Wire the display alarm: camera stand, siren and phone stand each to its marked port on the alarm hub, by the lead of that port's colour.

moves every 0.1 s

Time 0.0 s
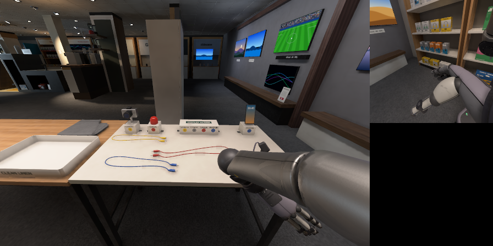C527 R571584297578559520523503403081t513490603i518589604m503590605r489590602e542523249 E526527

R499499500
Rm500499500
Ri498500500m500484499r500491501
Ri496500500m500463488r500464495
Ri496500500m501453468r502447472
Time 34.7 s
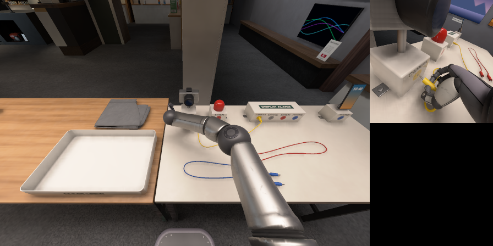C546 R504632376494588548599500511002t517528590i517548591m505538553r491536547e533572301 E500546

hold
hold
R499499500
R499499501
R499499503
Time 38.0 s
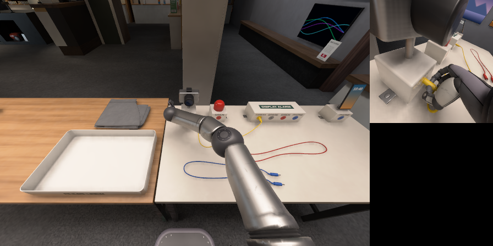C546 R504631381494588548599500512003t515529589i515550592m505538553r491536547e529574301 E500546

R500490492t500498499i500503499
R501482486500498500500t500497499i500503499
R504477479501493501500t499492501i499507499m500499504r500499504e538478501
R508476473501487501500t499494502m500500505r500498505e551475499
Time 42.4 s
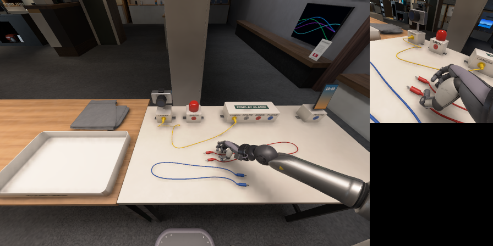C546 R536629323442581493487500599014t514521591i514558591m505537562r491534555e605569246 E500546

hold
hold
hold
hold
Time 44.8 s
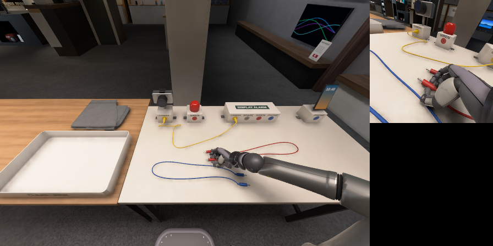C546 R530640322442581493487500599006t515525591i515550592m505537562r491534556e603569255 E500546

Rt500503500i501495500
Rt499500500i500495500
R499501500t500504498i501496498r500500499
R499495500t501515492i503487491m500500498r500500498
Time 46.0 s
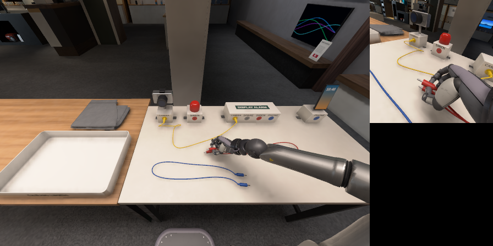C546 R530627329442581492487500599002t514528590i516547592m506537555r491534550e601561257 E500546

hold
Rm500501498r500501498
hold
R499499500500501500500
R497498504499506500500e500501501
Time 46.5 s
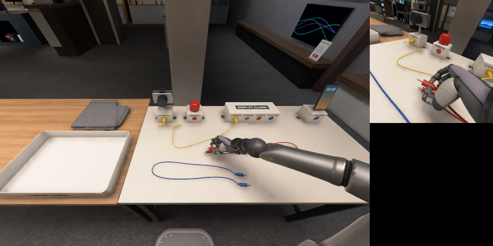C546 R530627329442581492487500599002t514527590i516547592m505538553r491535548e601561257 E500546

R494496508499512499500t502511495r500501499
R491495513499518499500
R490493515500523499500
R490492517500525499500
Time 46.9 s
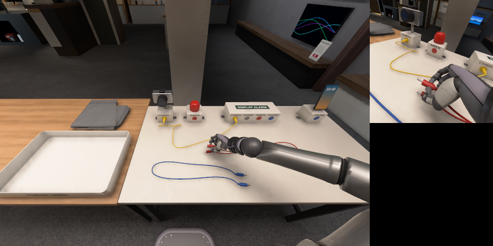C546 R528626332442582500502502600003t514527590i516547592m506538553r491536547e601562259 E500546

R490491517500526499500
R490491518500526499500
R489493518500526499500
R489494517500526500500
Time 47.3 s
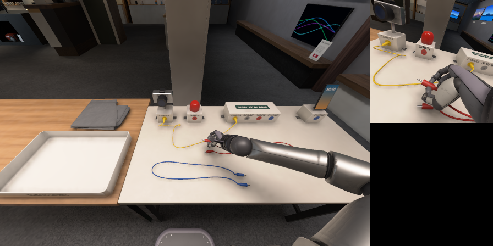C546 R525623338446583515529502596003t514527590i516547592m506538553r491536547e598563265 E500546

R489495517500526500500
R488496517500526499500
R488498517500526499500e473497534
R488499517500525499500e470498534
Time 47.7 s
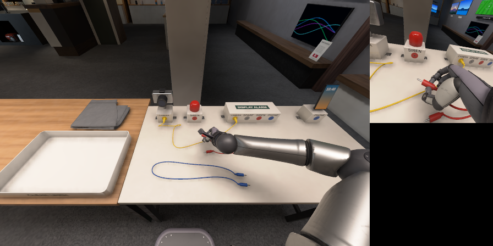C546 R522622344452583529555502584003t514527590i516547592m506538553r491536547e591561275 E500546

R488501517500525499500e468500533
R488502517499525499500e466500532
R488503517499525499500
R488504516499525499500
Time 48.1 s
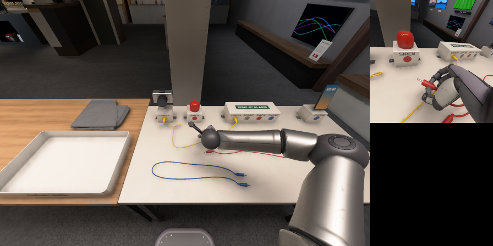C546 R519623350462584540575502566003t514527590i516547592m506538553r491536547e581561285 E500546

R489505516499526498500
R489506516500525498500
R489506516500525498500
R489507516500525499500
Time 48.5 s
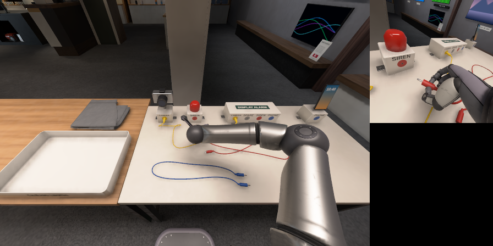C546 R517625356476585548590502543002t514527590i516547592m505538553r491536547e568562293 E500546

R490507517499525499500
R491508517499525499500
R492508517499525499500
R492508518500525499500
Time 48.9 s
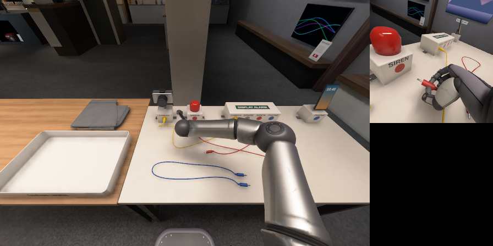C546 R515627361488585551598501521002t514527590i516547592m506538553r491536547e555566299 E500546

R494508518500523499500
R495509518500518499500
R497508517500512499500
R498506513i502489493
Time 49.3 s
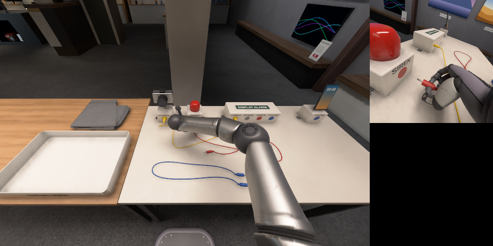C546 R513631367502586552600500496002t514527590i516547592m506538553r491536547e544571301 E500546

R499503508
R500501504
R500500501500500500500
hold
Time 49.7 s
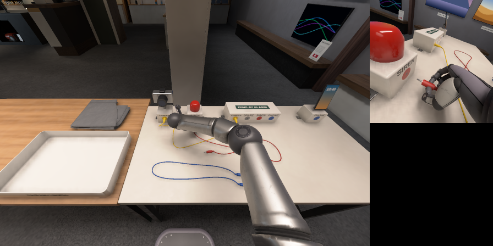C546 R513632370504586552600500493002t514527590i516547592m505538553r491536547e541572301 E500546

hold
hold
hold
hold
R499499499
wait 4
R500499505
R501498511
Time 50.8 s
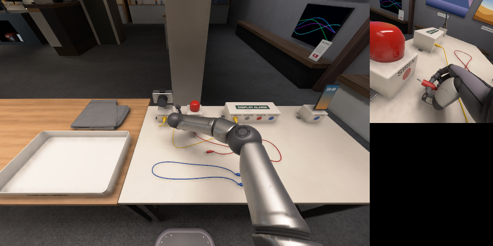C546 R513632370503586551600500493002t514527590i516547592m506538553r491536547e541572301 E500546

R500499514
R500499514
R499499512
R500499509
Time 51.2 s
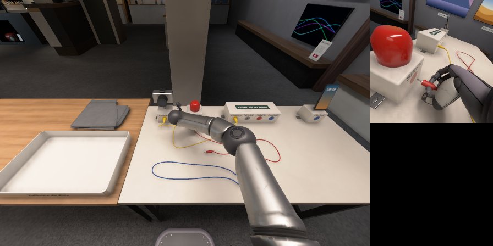C546 R514632375504586551600500493002t514527590i516547592m506538553r491536547e537573301 E500546

R499499507
R499499505
R499498505
R499497505
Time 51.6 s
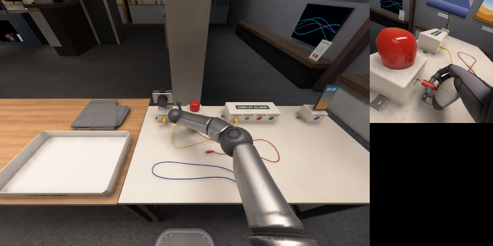C546 R514632377504586551600500493002t514527590i516547592m506538553r491536547e535574301 E500546

R498497506
R497498507
R496499508t503513493i502487491
R495500510t504516492i503485490
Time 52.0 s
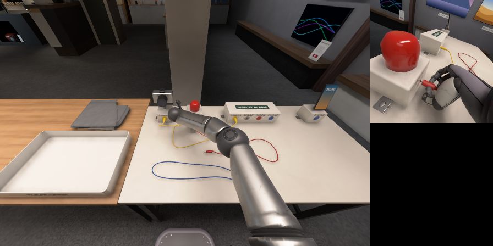C546 R513631379504586551600500493002t514528590i516547591m506538553r491536547e533575302 E500546

R495500510t504518490i504483487
R496499511t504520489i504481486
R497499511t504521488i505479484
Rt504522487i506478483
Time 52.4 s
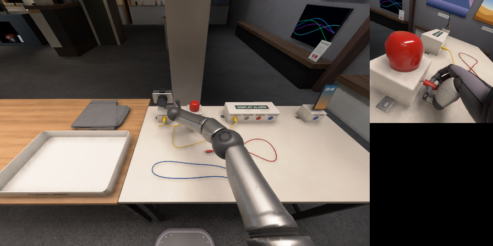C546 R512632381504586551600500493001t513529589i515548592m506538553r491536547e529577302 E500546

R498500510
Rt505521487
hold
hold
hold
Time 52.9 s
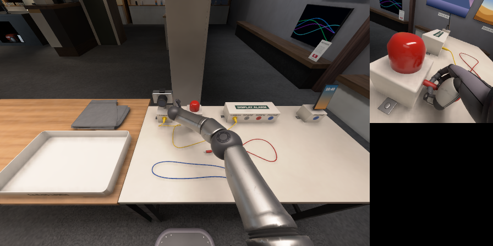C546 R513632382504586551600500493001t512530589i515548592m506538553r491536547e528577302 E500546

R498499502
R500499500
R500499498
R501499498
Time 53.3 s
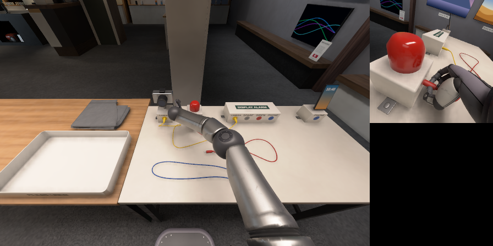C546 R513631381504586552600500493001t513530589i515548592m506538553r491536547e530576301 E500546

hold
hold
R500498499
hold
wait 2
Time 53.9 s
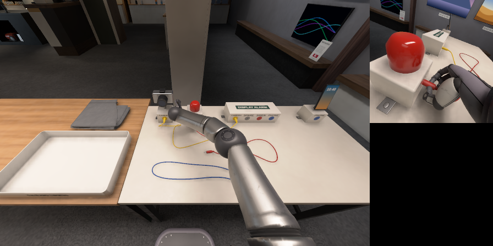C546 R513631380503586551600500493001t513529590i515548592m506538553r491536547e532576301 E500546

Rt503517490i504482488
R500498498t501506497i501493497
Rt500499500i500501500
R500497498t500498500i500502500
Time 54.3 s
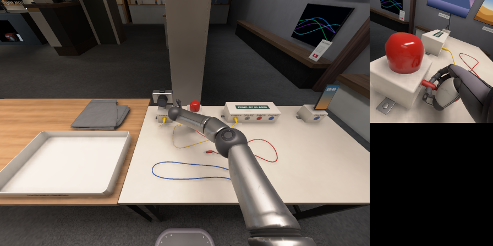C546 R513631380504586551600500493004t513527590i515549593m506538553r491536547e532575301 E500546

R500491493t501497499i500503499
R501483486500498500500t500496500i499503499
R503478480500493500500t500492501i499508499m500499504r500499504
R505477476501487501500t500496501m500498506
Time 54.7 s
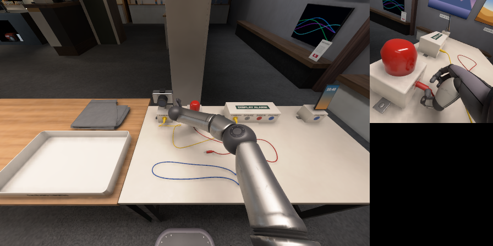C546 R514627376502586552600500497013t513521590i514555591m506537555r491535549e537572301 E500546

R508481475501481501500m500499506r500499504
R510484474501478501500m500500505r500499505
R512488474501476501500t501500500m500500504
R512491474500475501500r500499503
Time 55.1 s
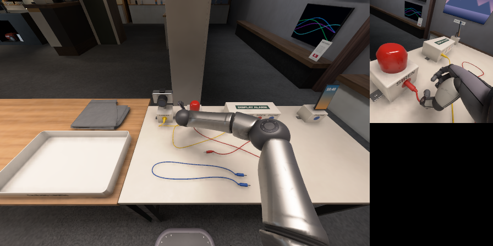C546 R517622369489585552598501520014t514521591i514558591m505536561r491534554e553564299 E500546

R513495474500475501500
R513496474500475501500r500500501
R514498474501475501500e550496475
R514499474501475501500
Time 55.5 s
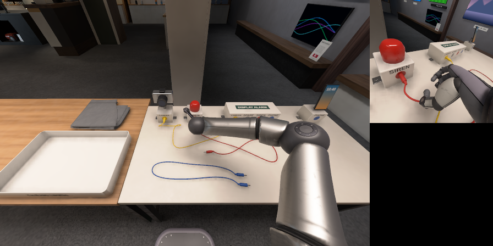C546 R521621361474584547589501546014t514521591i514558591m505536562r491534555e569560293 E500546

R514500475501475501500
R514501475501475501500
R514502475501475501500
R514503475501475501500
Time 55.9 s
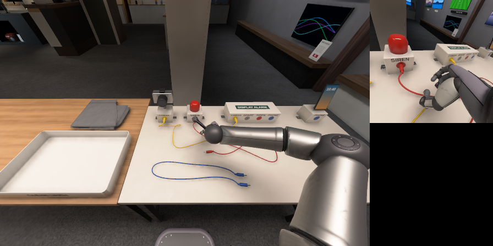C546 R525621353462583540573501568014t514520591i514558591m505536562r491534555e583560283 E500546

R514504476501475501500
R513505477501475501500
R513506477501475501500
R513507477501475501500
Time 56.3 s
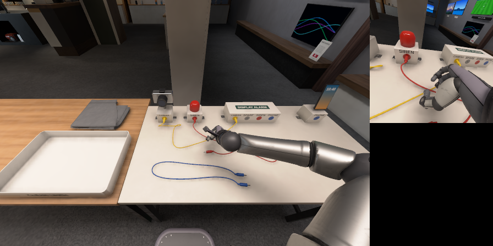C546 R529623346451583529552501585014t514520591i514558591m505536562r491534555e593562272 E500546

R513508477501475501500
R513508477501475501500
R513508478501475502500
R513509478501476502500e515507468
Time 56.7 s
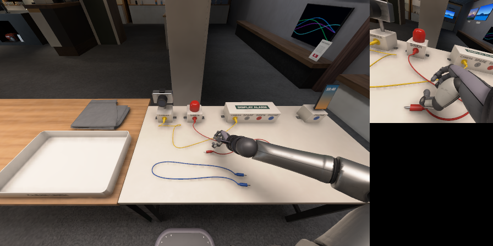C546 R533626338444582515527501596014t514520591i514558591m505536562r491534555e600564260 E500546

R512508479501477501500e510505475
R510507482501480501500e508504479
R507504487501486501500e505500486
R504503492501492500500
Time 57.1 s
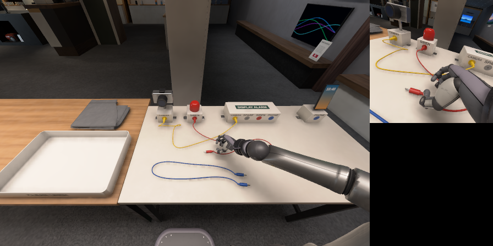C546 R536628333441581504508500600014t514520591i514558591m505536562r491534555e603566253 E500546

R502501496501496500500
hold
hold
hold
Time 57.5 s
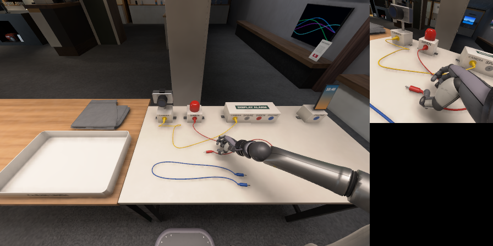C546 R537628332441581504506500600014t514520591i514558591m505536562r491534555e604566252 E500546

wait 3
R498500500
hold
hold
R498500500
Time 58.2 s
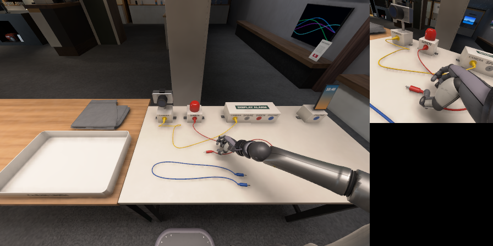C546 R537629332441581503505500600014t514520591i514558591m505536562r491534555e604566252 E500546

hold
hold
hold
R491507501
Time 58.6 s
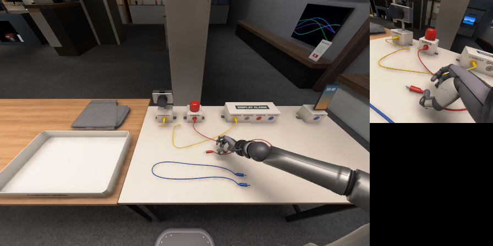C546 R536629332441581503505500600014t514520591i514558591m505536562r491534555e604566253 E500546

R483514501
R478523502
R478528501
R483527501
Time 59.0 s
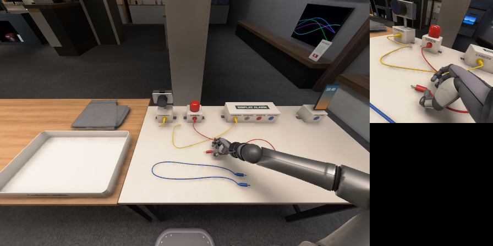C546 R531634333441581503505500600014t514520591i514558591m505536562r491534555e602568258 E500546

R488522500
R493514500
R496507499
hold
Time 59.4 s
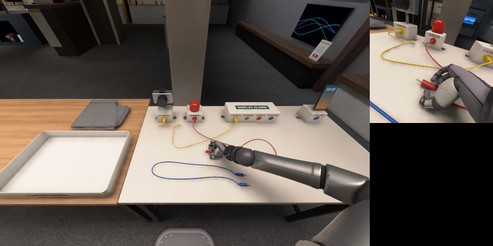C546 R528640333441581504505499600014t515521590i514558591m505536562r491534555e600571261 E500546

hold
hold
Rt499500500m499501501r501500500
Rt500504500i501496500
